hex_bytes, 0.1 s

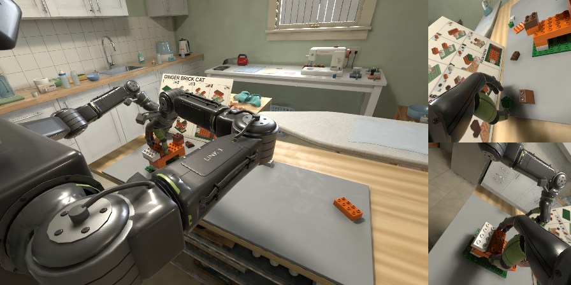R -225 388 643, -2 100 0, -75 -1 66, 57, tips 15 11 125, 24 83 125, 7 83 125, -10 43 56, -22 41 51. L -280 433 901, 3 100 -1, -100 3 4, 45, tips 15 -17 125, 24 -77 125, 7 -77 125, -10 -40 66, -21 -39 60. Base. Camera 490, -3 51 86, 100 6 0

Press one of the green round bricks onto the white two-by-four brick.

8008008008008008008E18008008008008008008008008008008008008008008007FF80882880080080088D800800800800800800800800800800800800800800800800800800
